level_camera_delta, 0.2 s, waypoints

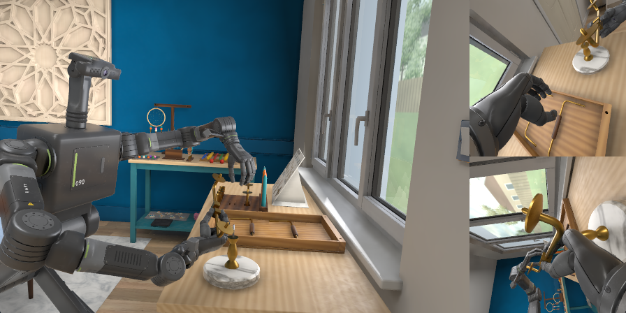R -40 305 955, 3 -61 79, 89 38 26, 12, tips 14 34 124, 23 60 125, 6 61 124, -10 43 56, -22 42 50. L 23 266 1241, 0 100 0, -68 0 73, 37, tips 15 -21 124, 21 -73 125, 4 -73 125, -13 -72 121, -28 -74 109. Base. Camera 499, 1 14 99, 100 -5 0

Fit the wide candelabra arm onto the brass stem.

R504499497492506483488t506533485i497484493m499484492r500500500l501499501 L501500500500498500501t500501499i500500500m500500501r500500500l500500500 B500500500
